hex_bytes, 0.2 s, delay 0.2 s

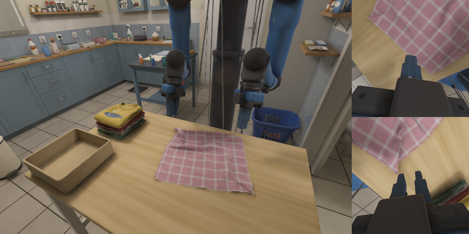R -35 377 642, -12 96 -24, -76 -25 -60, 20. L 220 358 502, -14 95 -28, -32 22 92, 0. Base. Camera 1284, -3 53 85, 100 5 0

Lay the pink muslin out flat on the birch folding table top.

7BC75986085D7DB6EAC9D800800800800800800F90800800800
